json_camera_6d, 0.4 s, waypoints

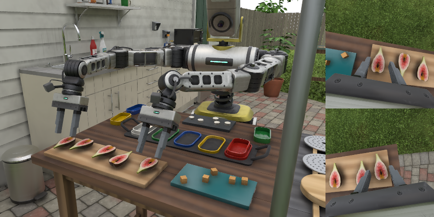R -320 75 865, -15 99 -3, -92 -12 38, 51. L -38 118 728, -29 94 -19, -85 -16 49, 51. Base. Camera 407, 0 -95 -31
{"right": {"position": [-0.320, 0.075, 0.865], "rotation": [-0.373, -0.088, -0.924, -0.916, -0.124, 0.381], "gripper": 0.051}, "left": {"position": [-0.038, 0.118, 0.728], "rotation": [-0.433, -0.308, -0.847, -0.854, -0.161, 0.495], "gripper": 0.051}, "base": [0.000, 0.000, 0.000]}

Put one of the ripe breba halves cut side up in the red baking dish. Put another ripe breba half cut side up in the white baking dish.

{"right": {"position": [-0.320, 0.095, 0.871], "rotation": [-0.372, -0.089, -0.924, -0.916, -0.124, 0.381], "gripper": 0.048}, "left": {"position": [-0.038, 0.139, 0.735], "rotation": [-0.421, -0.309, -0.853, -0.863, -0.154, 0.482], "gripper": 0.048}, "base": [0.000, 0.000, 0.000]}
